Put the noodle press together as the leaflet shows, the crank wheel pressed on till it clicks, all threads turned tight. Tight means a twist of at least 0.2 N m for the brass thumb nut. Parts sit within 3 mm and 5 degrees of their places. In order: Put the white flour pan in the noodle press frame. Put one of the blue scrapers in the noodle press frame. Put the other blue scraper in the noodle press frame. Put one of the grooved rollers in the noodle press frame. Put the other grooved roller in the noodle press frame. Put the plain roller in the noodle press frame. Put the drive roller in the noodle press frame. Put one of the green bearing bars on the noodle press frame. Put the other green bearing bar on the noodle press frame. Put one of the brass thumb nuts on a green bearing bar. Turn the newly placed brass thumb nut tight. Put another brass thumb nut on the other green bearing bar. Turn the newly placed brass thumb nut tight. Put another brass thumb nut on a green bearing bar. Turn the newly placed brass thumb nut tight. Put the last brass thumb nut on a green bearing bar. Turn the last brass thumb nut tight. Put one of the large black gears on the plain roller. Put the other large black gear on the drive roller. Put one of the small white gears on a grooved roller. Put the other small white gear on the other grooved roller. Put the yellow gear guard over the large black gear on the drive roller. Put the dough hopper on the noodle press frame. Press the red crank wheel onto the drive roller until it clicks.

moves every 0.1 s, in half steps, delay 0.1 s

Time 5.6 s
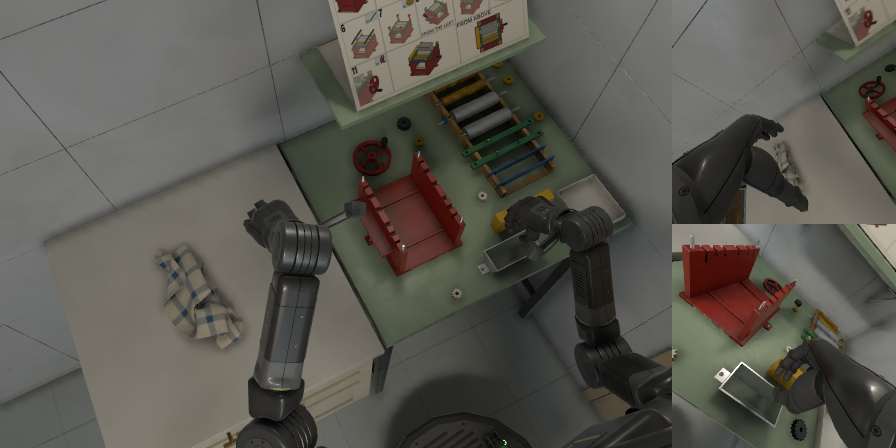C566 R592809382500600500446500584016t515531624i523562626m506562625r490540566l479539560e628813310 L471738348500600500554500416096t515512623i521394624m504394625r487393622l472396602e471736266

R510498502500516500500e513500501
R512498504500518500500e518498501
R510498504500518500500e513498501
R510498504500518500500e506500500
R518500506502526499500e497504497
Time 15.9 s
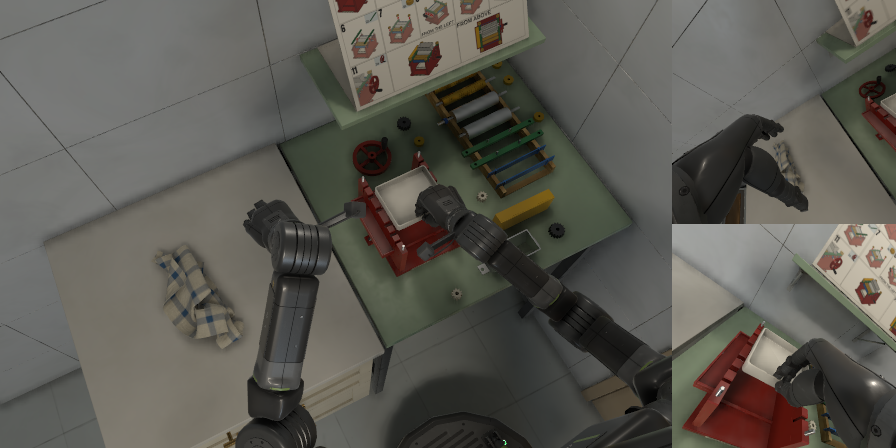C566 R538797387486597521461476589000t515541624i524551626m506553625r490543556l478542551e614800328 L471738348500600500554500416096t515512623i521394624m504394625r487393622l472396602e471736266

R501498497504502498500
R501502497504502498500
R501506497
R502508499
R502510499t508543472i491472483m498476483
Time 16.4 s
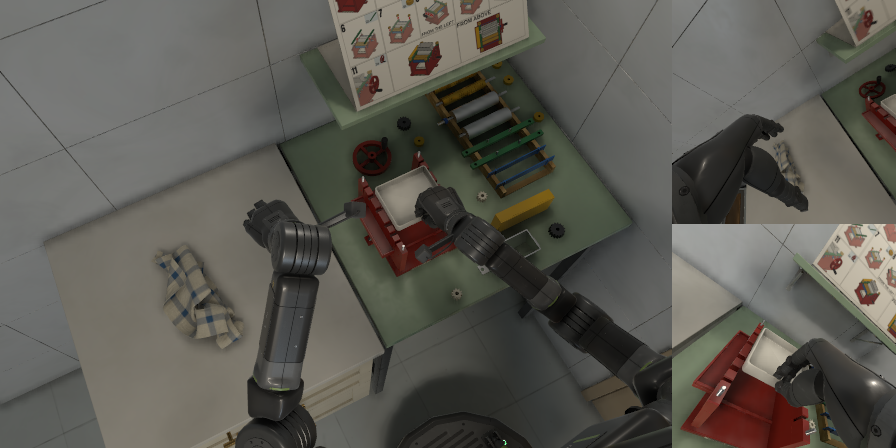C566 R538798387487597522462474589000t515541624i524551626m506553625r490543556l478542551e614800327 L471738348500600500554500416096t515512623i521394624m504394625r487393622l472396602e471736266

R502516499
R501522497
R501530497
R501538497
R502550499
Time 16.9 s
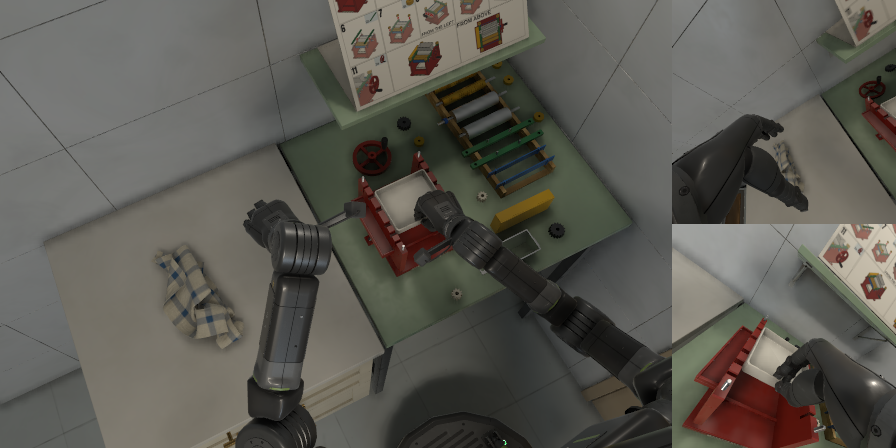C566 R538803387487597522462474589000t515541624i524551626m506553625r490543556l478542551e615802325 L471738348500600500554500416096t515512623i521394624m504394625r487393622l472396602e471736266

R502560499
R504558498
R503550497
R501536497
R501528497
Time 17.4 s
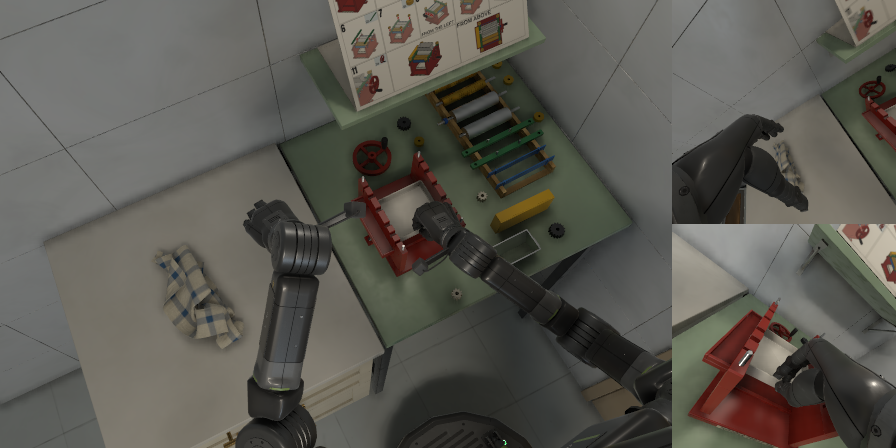C566 R539817387488597522462475589000t515541624i524551626m506553625r490543556l478542551e619807320 L471738348500600500554500416096t515512623i521394624m504394625r487393622l472396602e471736266

R501520497
R501514497
R502506499497500499500
R501502497492500497500
R500502500492500497500
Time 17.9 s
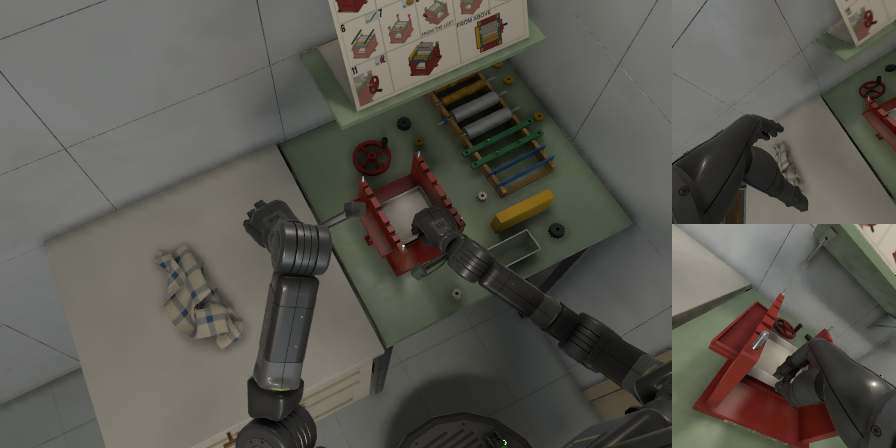C566 R538822387488597522462475589000t515541624i524551626m506553625r490543556l478542551e620808319 L471738348500600500554500416096t515512623i521394624m504394625r487393622l472396602e471736266

R500504500495500498500
R501506502
R501506502
R500506500503500501500
R501506497506500504500
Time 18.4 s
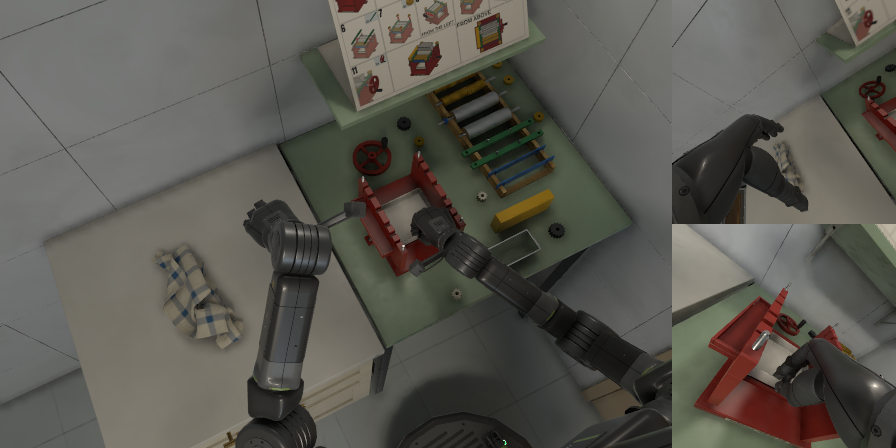C566 R538824388490598518462480590000t515541624i524551626m506553625r490543556l478542551e618807319 L471738348500600500554500416096t515512623i521394624m504394625r487393622l472396602e471736266

R503506497508500503500
R503506497508500503500
R501504497
R502502499e506500504
Rt509543473i491471483
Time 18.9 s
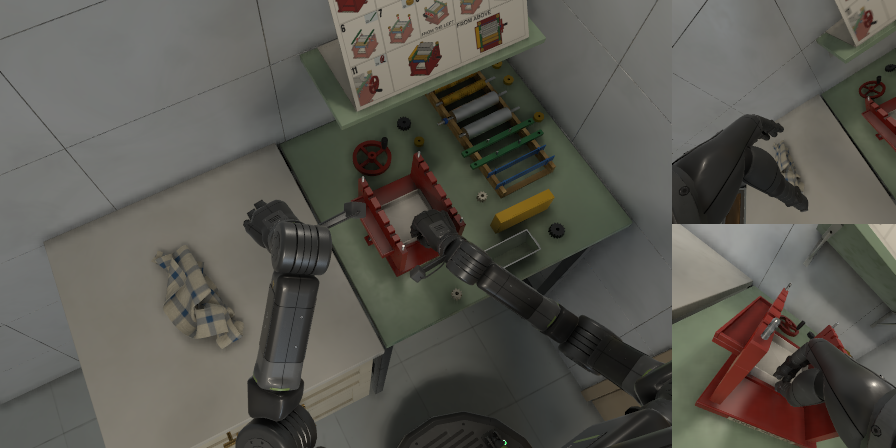C566 R538825387487597523462474589000t515541624i524551626m506553625r490543556l478542551e620808318 L471738348500600500554500416096t515512623i521394624m504394625r487393622l472396602e471736266

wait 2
Rt507534482i493478488m498481488
Rt502513496i498492497m499493497
Rt500499500i500501500m500501500
Ri499502500m500501500
Rt500499499m500502499
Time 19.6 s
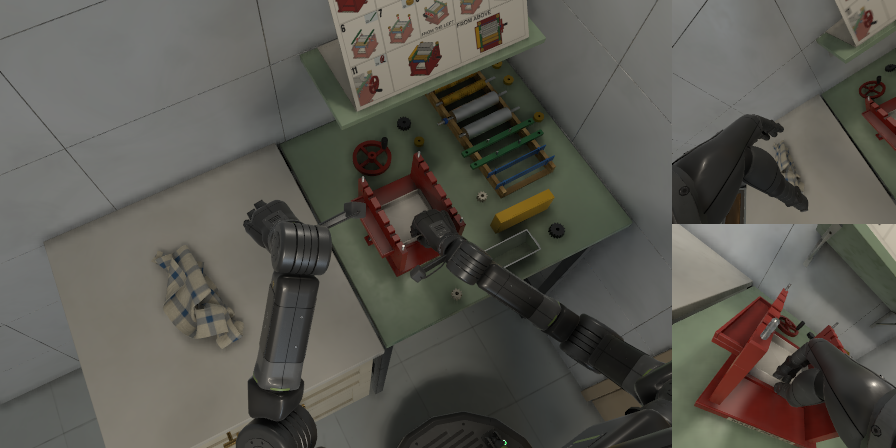C566 R538825387487597523462474589000t515538624i524553626m506554626r490543556l478542551e620808318 L471738348500600500554500416096t515512623i521394624m504394625r487393622l472396602e471736266

Rt500499499i500502499m500502499
Rt500495500i500507500m500505500r500499501l500499501
Rt500490500i501512499m500509500r500499502
Rt500490501i500508500m500507501r500498506l501498505
Rt500493501m500503500r500499504l501499503
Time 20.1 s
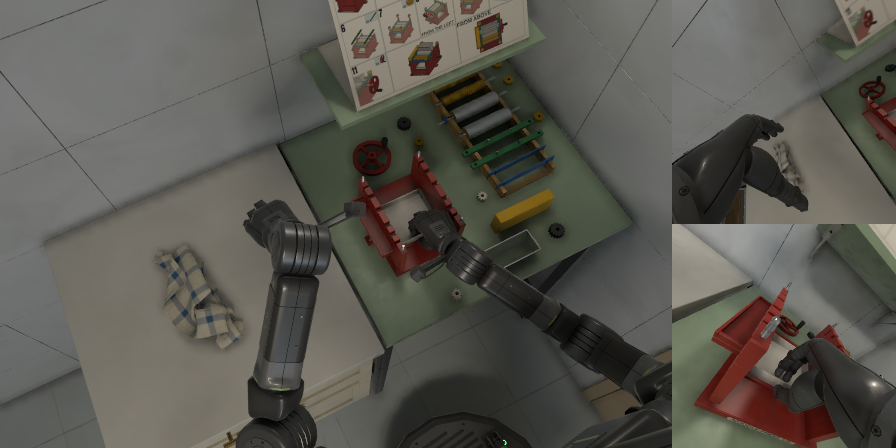C566 R538826387488597522462475589018t515530624i524563625m506563625r490542558l478541553e621808318 L471738348500600500554500416096t515512623i521394624m504394625r487393622l472396602e471737266

Rt500500501i499500500r500499506l501499506
Rt500502500r500499505
Ri500499500l500499504
hold
Rr500500501
hold
